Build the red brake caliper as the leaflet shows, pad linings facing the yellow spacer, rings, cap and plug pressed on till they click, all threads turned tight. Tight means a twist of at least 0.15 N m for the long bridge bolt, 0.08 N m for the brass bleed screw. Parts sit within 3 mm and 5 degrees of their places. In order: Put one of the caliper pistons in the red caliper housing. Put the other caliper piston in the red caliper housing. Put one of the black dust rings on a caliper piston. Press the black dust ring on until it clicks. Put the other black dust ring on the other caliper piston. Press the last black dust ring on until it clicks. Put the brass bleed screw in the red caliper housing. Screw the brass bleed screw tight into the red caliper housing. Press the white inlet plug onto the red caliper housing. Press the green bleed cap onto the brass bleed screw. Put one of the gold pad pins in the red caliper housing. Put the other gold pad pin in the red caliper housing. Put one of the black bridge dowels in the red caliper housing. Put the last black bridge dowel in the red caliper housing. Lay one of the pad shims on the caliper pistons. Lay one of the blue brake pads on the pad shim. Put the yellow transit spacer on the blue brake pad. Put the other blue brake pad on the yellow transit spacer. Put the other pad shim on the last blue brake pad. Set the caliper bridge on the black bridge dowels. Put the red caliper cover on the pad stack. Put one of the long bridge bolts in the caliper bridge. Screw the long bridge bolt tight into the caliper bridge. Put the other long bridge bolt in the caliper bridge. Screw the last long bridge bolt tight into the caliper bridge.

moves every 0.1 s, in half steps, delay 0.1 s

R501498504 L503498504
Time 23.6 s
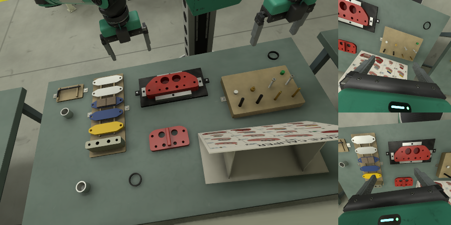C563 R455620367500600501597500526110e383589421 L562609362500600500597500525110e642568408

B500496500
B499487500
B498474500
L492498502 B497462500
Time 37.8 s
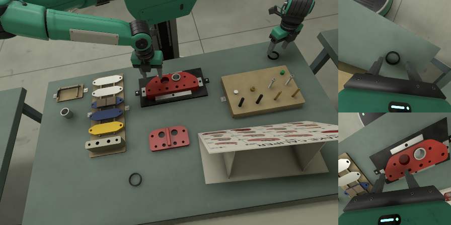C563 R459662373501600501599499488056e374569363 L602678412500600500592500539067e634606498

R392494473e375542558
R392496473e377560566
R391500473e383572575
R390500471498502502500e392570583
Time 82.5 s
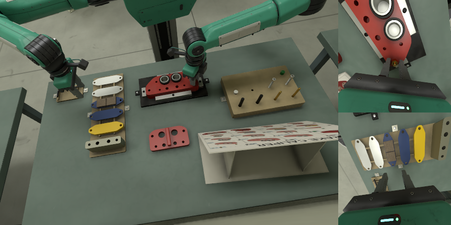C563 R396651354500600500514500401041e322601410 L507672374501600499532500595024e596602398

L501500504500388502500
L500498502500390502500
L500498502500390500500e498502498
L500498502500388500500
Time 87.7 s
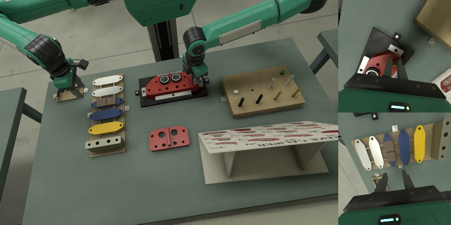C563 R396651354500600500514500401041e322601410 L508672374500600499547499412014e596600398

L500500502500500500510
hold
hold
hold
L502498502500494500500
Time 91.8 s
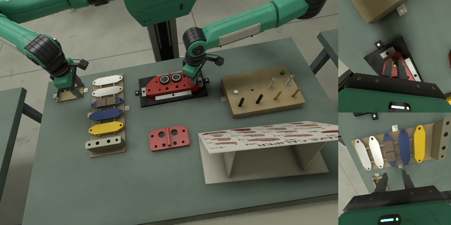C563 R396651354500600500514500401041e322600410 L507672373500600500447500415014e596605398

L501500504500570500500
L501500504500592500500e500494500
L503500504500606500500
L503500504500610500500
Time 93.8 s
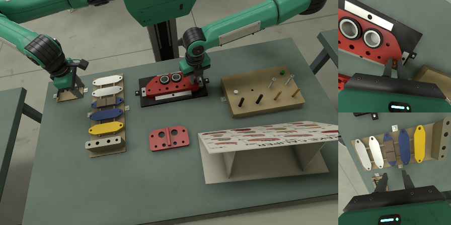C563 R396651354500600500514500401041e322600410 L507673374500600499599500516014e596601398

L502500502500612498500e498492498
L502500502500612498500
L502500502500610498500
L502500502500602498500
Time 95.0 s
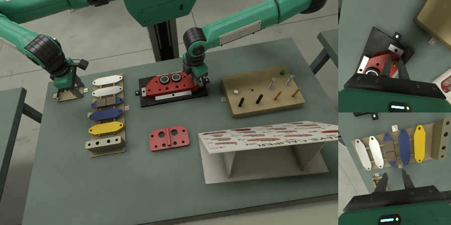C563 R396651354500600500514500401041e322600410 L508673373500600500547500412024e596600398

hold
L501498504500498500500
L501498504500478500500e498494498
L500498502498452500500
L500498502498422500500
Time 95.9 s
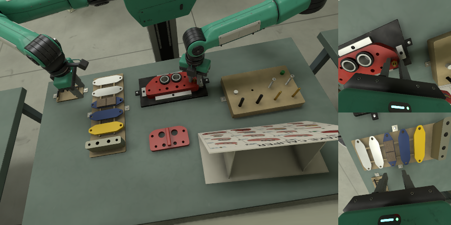C563 R396651354500600500514500401041e322600410 L507673374501600499598499478024e595600397

L503498504500388502500e502502502
L500498502498390502500
L500498502498390500500
L500500502500388500500
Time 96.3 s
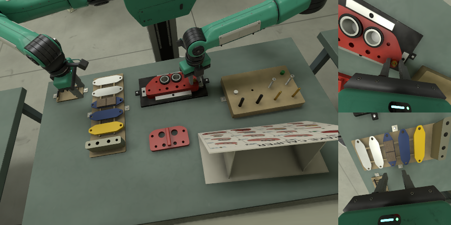C563 R396651354500600500514500401041e322600410 L507673374500600499587500549024e596601397

L500498502500390500500e498504498
L502498502500388502500
L503498504500388502500
L503498504500390500500e500502500
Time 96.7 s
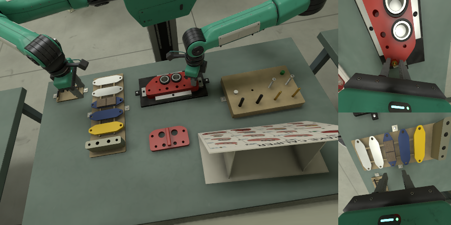C563 R396651354500600500514500401041e322600410 L507673374501600500522500598024e596602398

L500500502500390500500
L498500502498388500500
L500500502498388500500
L502498502500388500500e500500500
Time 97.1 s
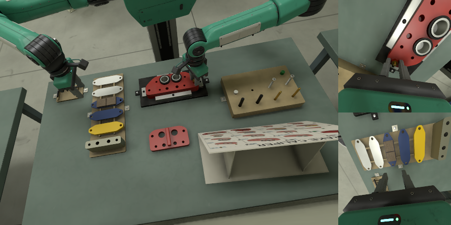C563 R396651354500600500514500401041e322600410 L507673374500600500442500582024e596603398

L502498502500392500500
L500498502500412500500
L501498504500436500500
L500498502500466500500
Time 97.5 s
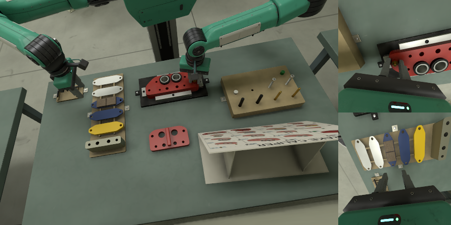C563 R396651354500600500514500401041e322600410 L507673374500600500402500519024e596604398

L500498502
L500498502500498500500
hold
hold
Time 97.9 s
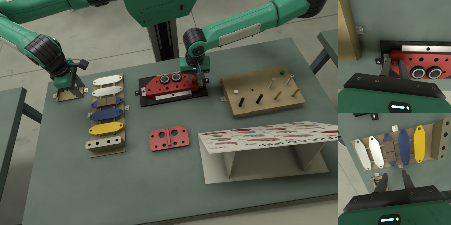C563 R396651354500600500514500401041e322600410 L507673374500600500400500503024e596604398

L502500502498502500476
hold
L501498504500500500500
hold
L503498504500504500500
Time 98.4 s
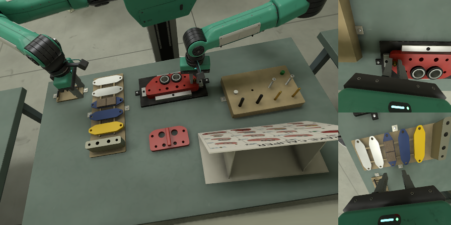C563 R396651354500600500514500401041e322600410 L507673374500600499400500503014e596604398

L503498504500522500500
L503498504500544500500
L503498504500574500500
L503498504500598500500e493492497
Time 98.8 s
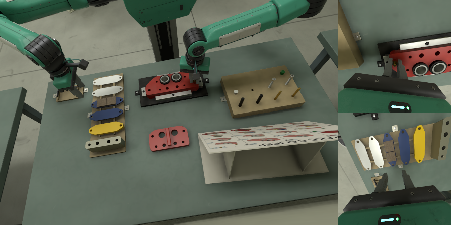C563 R396651354500600500514500401041e322600410 L507673374500600499406500535014e596604398

L503498504500610498500
L503498504500612498500
L503498504500612500500
L503498504500612500500
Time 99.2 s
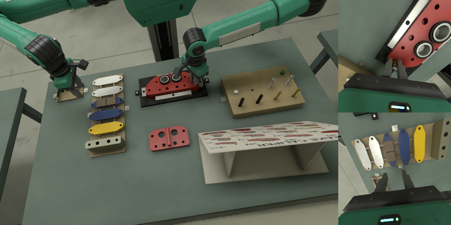C563 R396651354500600500514500401041e322600410 L507673374500600499452500588014e596603398

L503498504500614498500e495490497
L503498504500612498500
L502498502500614498500
L502498502500614498500
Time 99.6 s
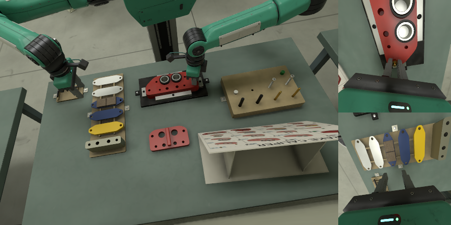C563 R396651354500600500514500401041e322600410 L507673374500600500544500590014e596602398

L502498502500612498500
L502498502500610498500
L502498502500610498500e498492498
L502498502500606498500
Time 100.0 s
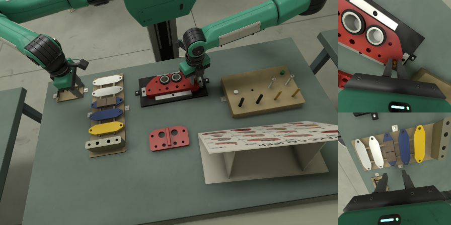C563 R396651354500600500514500401041e322600410 L507673374500600499596500529014e596601398

L502498502500588498500
L502498502500562500500
L503498504500534500500
hold
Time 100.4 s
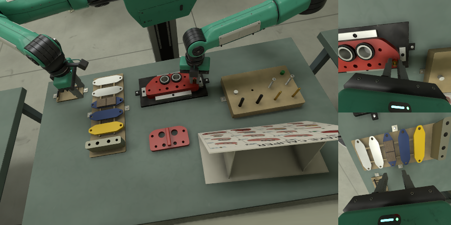C563 R396651354500600500514500401041e322601410 L507673373500600499598500482016e596601398

hold
L503498504500502500510
hold
hold
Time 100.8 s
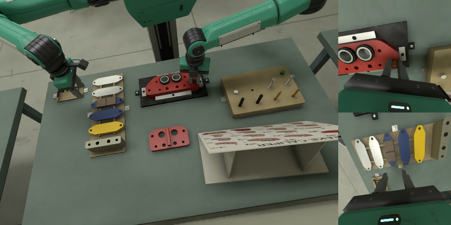C563 R396651354500600500514500401041e322601410 L508673374500600499598500480026e596601398

hold
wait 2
L500486502
L502472502
L508460500500498500500
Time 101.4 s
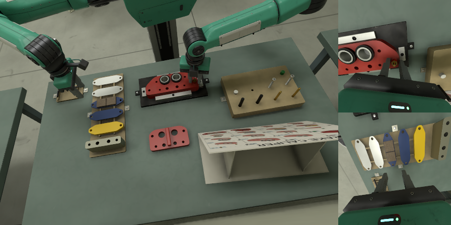C563 R396651354500600500514500401041e322601410 L507672374500600499598500480026e596600398

L520458496500496500500e515472513
L546468485500490500500
L573482475500482500505
L592492469500478500500
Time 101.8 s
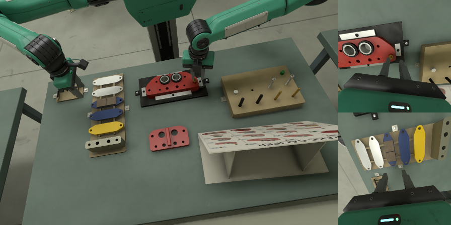C563 R396651354500600500514500401041e322600410 L514664371500600499599500485026e603595404

L599498466500478500500
L599504466500476500500
L595508466500476500500e540504545
L586512470500480498500
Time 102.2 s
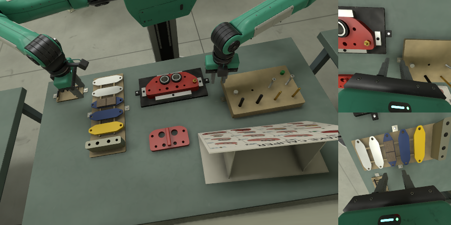C563 R397651354500600500514500401041e322600410 L532664364500600500600500500031e611596412

L569514478500484498500
L546516487500490500500
L525514493500494500500
L512508498
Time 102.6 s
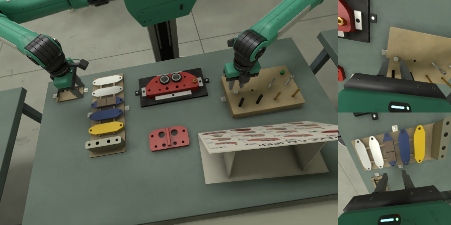C563 R396651354500600500514500401041e322600410 L547667359500600500599500513031e617598419

hold
hold
hold
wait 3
L498504502
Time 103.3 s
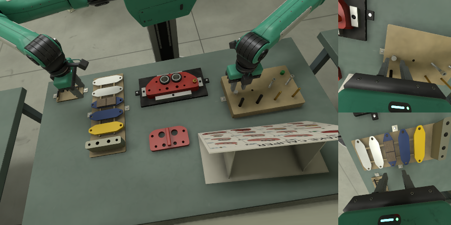C563 R396651354500600500514500401041e322600410 L549668358500600500599500514031e617599419

L498512502
L498522502498502500500
L498528502
L498522502
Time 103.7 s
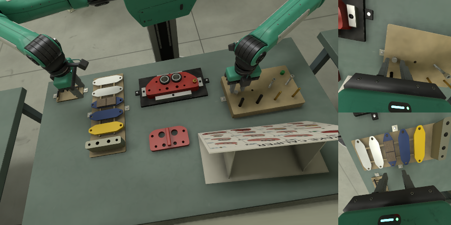C563 R396651354500600500514500401041e322600410 L548673358500600499599500513031e617601419

L500514502
L500506502
hold
hold
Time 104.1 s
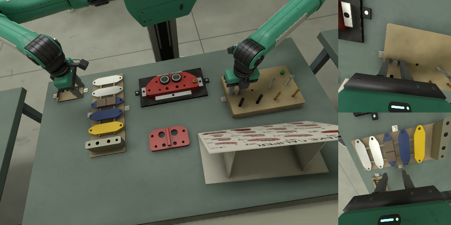C563 R396651354500600500514500401041e322600410 L548675358500600499599500513031e617602419

L500498502500500500475
hold
hold
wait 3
L500484502
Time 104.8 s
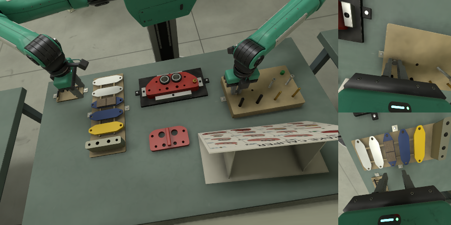C563 R396651354500600500514500401041e322600410 L548675358500600499599500513015e617602419

L495470503
L470462504
L442466508e473480467
L414470509e455480448
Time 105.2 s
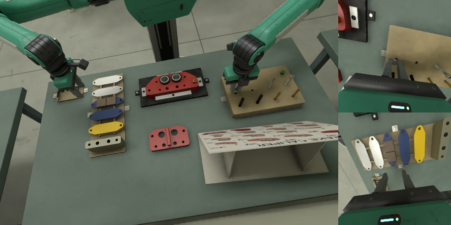C563 R397651354500600500514500401041e322600410 L545670358500600499599500513015e616600417

L396474511e445484440
L390480512e438492437
L390484512500500502500e432492438
L389488514
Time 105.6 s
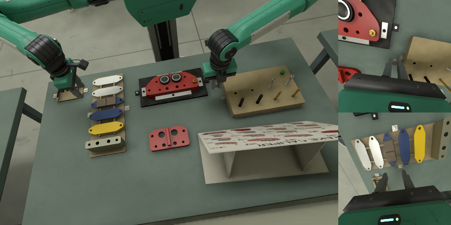C563 R396651354500600500514500401041e322600410 L524664360501600499599499513015e605596405

L391490514
L392492512
L390494512
L391496514
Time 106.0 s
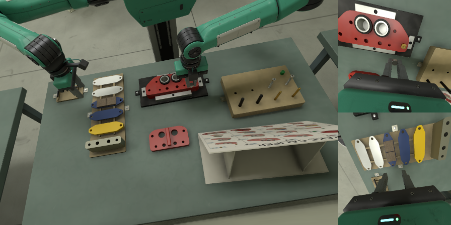C563 R396651354500600500514500401041e322600410 L500663363501600500599499513015e587595392

L391498514e406500458
L389502514e396498462
L394506511
L404512511
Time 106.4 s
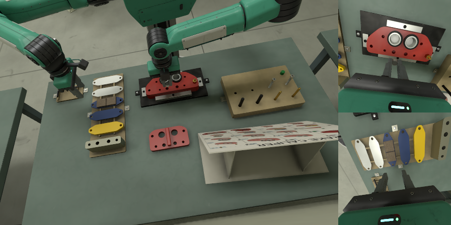C563 R396651354500600500514500401041e322600410 L473663366501600500599499513015e561595381

L422514510
L449518508
L475516505
L493510504
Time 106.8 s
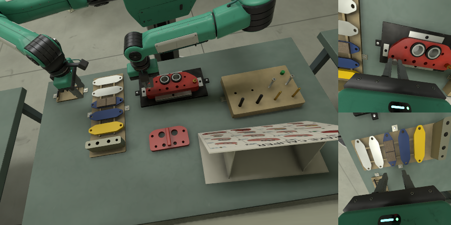C563 R396651354500600500514500401041e322600410 L459666367501600500599499513015e550597379

hold
hold
hold
hold
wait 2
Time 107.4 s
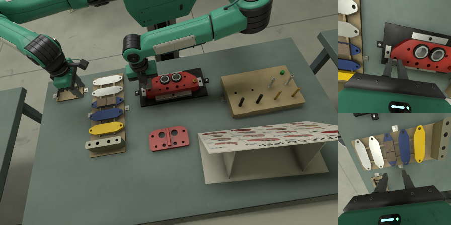C563 R396651354500600500514500401041e322600410 L458668367500600500599500513015e549598379

L501502504
L501506504
L503510504
L502512502
L502512502
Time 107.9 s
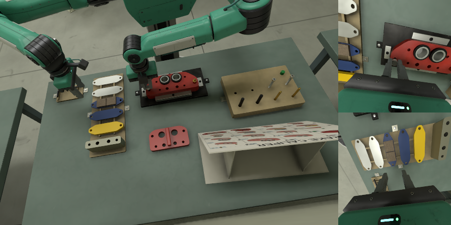C563 R396651354500600500514500401041e322600410 L458669367500600500599500513015e549599379

L501512504
L501512504
L500512502
L500510502
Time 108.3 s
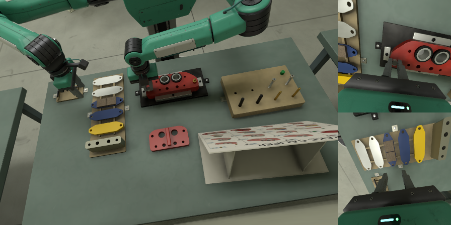C563 R396651354500600500514500401041e322600410 L458672367500600500599500513015e549601379

L500514502
hold
L501514504502500500500
hold
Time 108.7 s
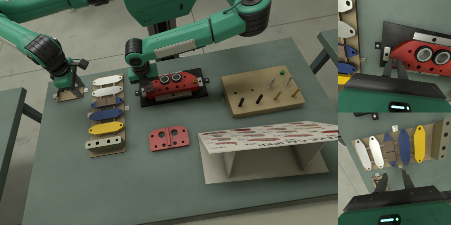C563 R396651354500600500514500401041e322600410 L458673367500600500599500513015e549601379

hold
L501508504
L501502504
L501498504
L501492504
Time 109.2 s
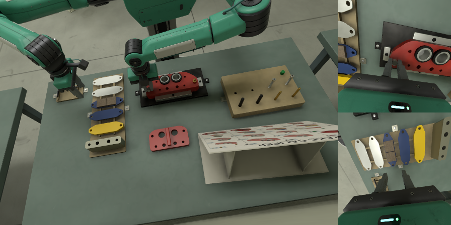C563 R396651354500600500514500401041e322600410 L458673367500600500599500513015e549601379

hold
hold
L500492502500500500511
hold
